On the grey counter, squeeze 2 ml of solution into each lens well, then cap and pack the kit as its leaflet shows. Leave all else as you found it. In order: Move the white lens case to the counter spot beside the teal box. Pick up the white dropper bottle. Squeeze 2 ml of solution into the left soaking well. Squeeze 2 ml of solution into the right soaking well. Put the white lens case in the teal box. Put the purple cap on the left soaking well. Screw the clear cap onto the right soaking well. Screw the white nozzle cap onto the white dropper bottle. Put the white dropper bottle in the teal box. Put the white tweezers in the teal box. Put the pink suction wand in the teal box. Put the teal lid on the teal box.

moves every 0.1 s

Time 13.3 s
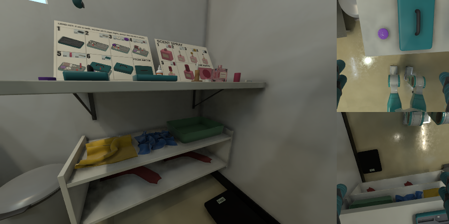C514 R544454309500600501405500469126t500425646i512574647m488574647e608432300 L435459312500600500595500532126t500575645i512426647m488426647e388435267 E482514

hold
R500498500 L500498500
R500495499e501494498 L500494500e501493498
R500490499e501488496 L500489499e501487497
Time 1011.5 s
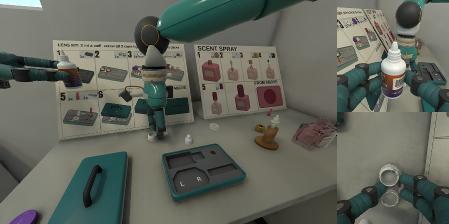C526 R493549320500600500471500596018t500482646i512517647m488517647e563467311 L445509316593519530531501405026t500522645i512479646m488479646e377451241 E486526

R500491500
R500479500
R502470497e505480500
R504468493500501500500e507478499
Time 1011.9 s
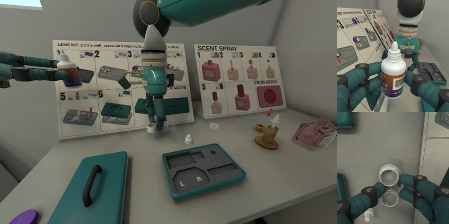C526 R494539319500600500472500596018t500482646i512517647m488517647e565462311 L445509316593519530531501405026t500522645i512479646m488479646e377451241 E486526

R509472486e512481498
R513478479e515484497
R517488473499501500500
R518493471
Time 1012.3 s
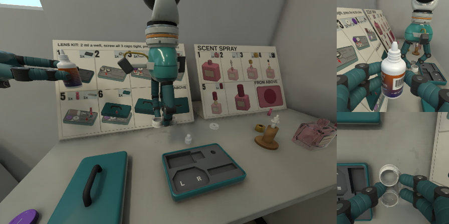C526 R500531309500600500473500596018t500482646i512517647m488517647e571455310 L445508316593519530531501405026t500522645i512479646m488479646e377451241 E486526

R518498469499501500500
R518499469
R519500470499501499500
R519500470499502499500
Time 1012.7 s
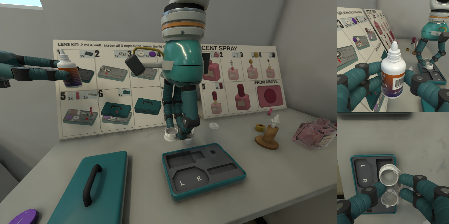C526 R508531296500600500474500597018t500482646i512517647m488517647e578453308 L445508316593519530531501405026t500522645i512479646m488479646e377451241 E486526

R519503469e511496497
R518506471500501500500
R513511479
R507518488
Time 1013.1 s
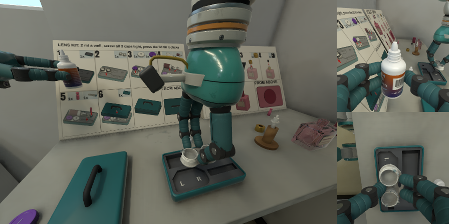C526 R514535286500600500476500597018t500482646i512517647m488517647e582454307 L445508316593519530531501405026t500522645i512479646m488479646e377451241 E486526

R502515495
hold
hold
hold
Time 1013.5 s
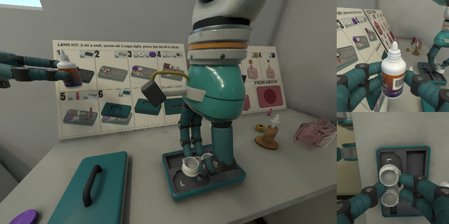C526 R514537285500600500476500597018t500482645i512517647m488517647e582456308 L445508316593519530531501405026t500522645i512479646m488479646e377451241 E486526

hold
hold
hold
hold
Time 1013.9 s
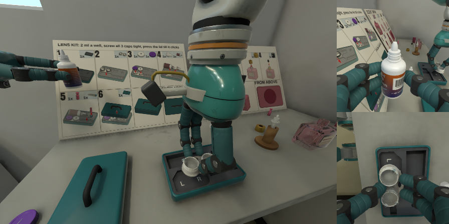C526 R514537285500600500476500597018t500482645i512517647m488517647e582456308 L445508316593519530531501405026t500522645i512479646m488479646e377451241 E486526

hold
hold
hold
hold
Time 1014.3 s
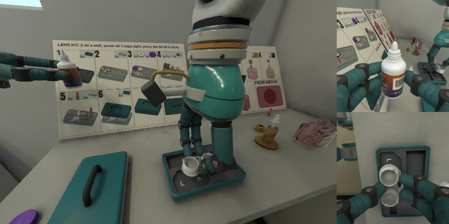C526 R514537285500600500476500597018t500482645i512517647m488517647e582456308 L445508316593519530531501405026t500522645i512479646m488479646e377451241 E486526

hold
hold
hold
hold
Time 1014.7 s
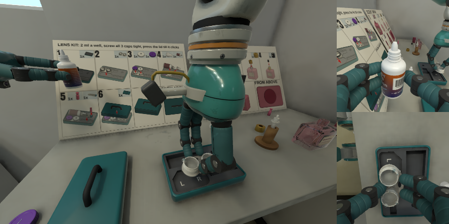C526 R514537285500600500476500597018t500482645i512517647m488517647e582456308 L445508316593519530531501405026t500522645i512479646m488479646e377451241 E486526

hold
R495507499500499500500
R490513497500498501500
R490515497
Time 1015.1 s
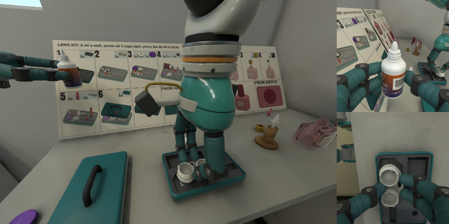C526 R512541284499600500474500597018t500482645i512517647m488517647e579459308 L445509316593519530531501405026t500522645i512479646m488479646e377451241 E486526

R494513499500499500500
R498508499500499500500
hold
R500500500
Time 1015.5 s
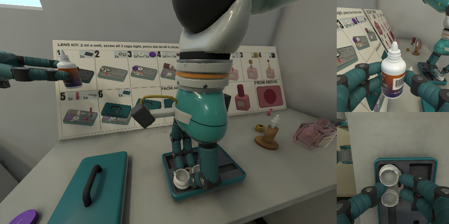C526 R511544284499600500473500596018t500482645i512517647m488517647e577461309 L445508316593519530531501405026t500522645i512479646m488479646e377451241 E486526

hold
hold
R500501500
R500502500
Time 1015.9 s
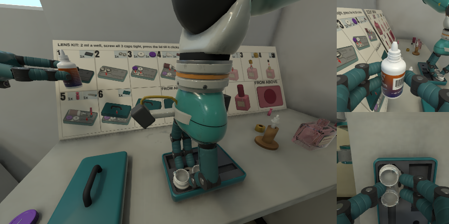C526 R511544284499600500473500596018t500482645i512517647m488517647e577462309 L445508316593519530531501405026t500522645i512479646m488479646e377451241 E486526

R500502500
R500502500
R500503500
R500503500i500494498
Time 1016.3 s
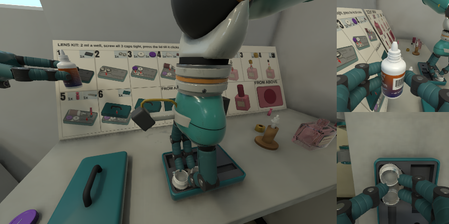C526 R511545284499600500473500596012t500486644i512515646m488514646e577462309 L445508316593519530531501405026t500522645i512479646m488479646e377451241 E486526

R500500500t500506498
hold
hold
hold
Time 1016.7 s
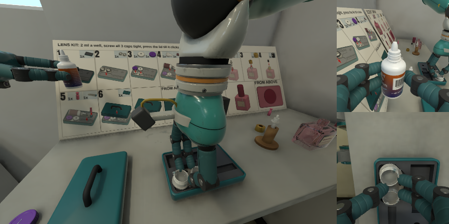C526 R511545284499600500473500596012t500486644i512514646m488514646e577462309 L445509316593519530531501405026t500522645i512479646m488479646e377451241 E486526

hold
hold
hold
Rt500503499i500497499m500497499
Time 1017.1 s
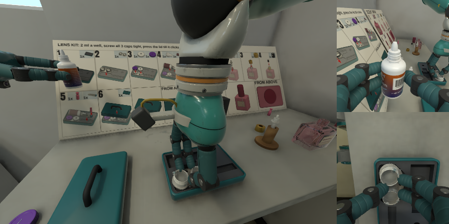C526 R511545284499600500473500596012t500486644i512514646m488514646e577462309 L445508316593519530531501405026t500522645i512479646m488479646e377451241 E486526

Rt500501500i500499500m500499500
Rt500499500i500501500m500501500
Rt500497500i500503500m500503500
Ri500503500m500503500
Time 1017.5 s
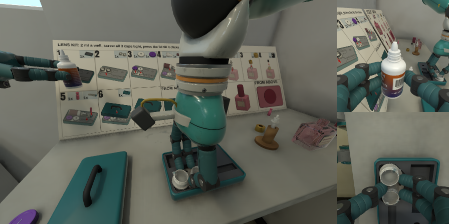C526 R511545284499600500473500596015t500484645i512515646m488515646e577462309 L445508316593519530531501405026t500522645i512479646m488479646e377451241 E486526

hold
Ri500502500
Rt500498500i500502500m500502500
Rt500498501
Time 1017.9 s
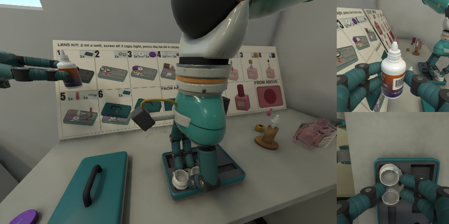C526 R511545284499600500473500596020t500481645i512518646m488518646e577462309 L445508316593519530531501405026t500522645i512479646m488479646e377451241 E486526

Rt500497501i500502501
Rm500502501
hold
hold
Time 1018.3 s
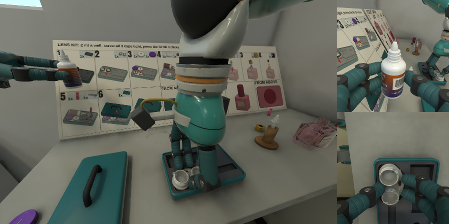C526 R511545284499600500473500596022t500481645i512520647m488520647e577462309 L445508316593519530531501405026t500522645i512479646m488479646e377451241 E486526

Rt500498501
Rt500497501
hold
hold
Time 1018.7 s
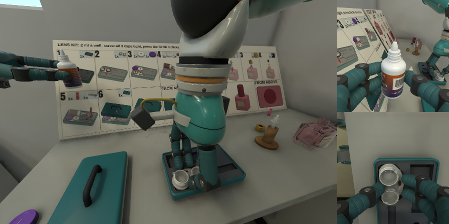C526 R511545284499600500473500596023t500480645i512520647m488520647e577462309 L445508316593519530531501405026t500522645i512479646m488479646e377451241 E486526

hold
Rt500496501
hold
hold
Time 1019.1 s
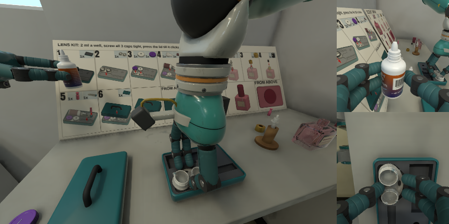C526 R511545284499600500473500596024t500479645i512520647m488520647e577462309 L445508316593519530531501405026t500522645i512479646m488479646e377451241 E486526

hold
hold
hold
Rm500500499
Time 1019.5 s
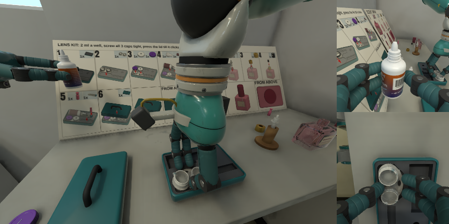C526 R511545284499600500473500596024t500479645i512520647m488520647e577462309 L445508316593519530531501405026t500522645i512479646m488479646e377451241 E486526

hold
hold
hold
Rt500504500i500495500m500497501
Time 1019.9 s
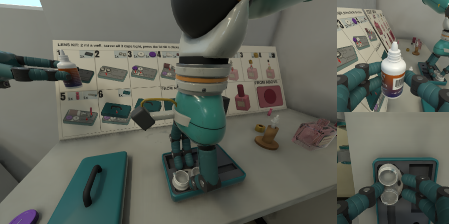C526 R511545284499600500473500596024t500479645i512520647m488520646e577462309 L445508316593519530531501405026t500522645i512479646m488479646e377451241 E486526

Rt500505500
Rt500505500i500495500m500496501
Rt500505500i500495500m500495500
Rt500500499i500499500m500494500
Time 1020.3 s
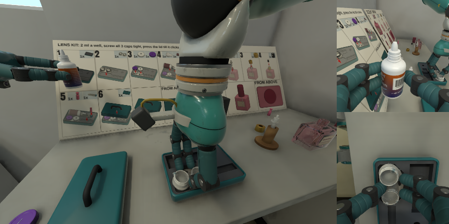C526 R511545284499600500473500596017t500482646i512517648m488515647e577462309 L445508316593519530531501405026t500522645i512479646m488479646e377451241 E486526

Rt500500499i500499499m500494499
Rm500494500
R500500500t500505499i500496499m500498499
R501500500t500508498i500494498m500497498
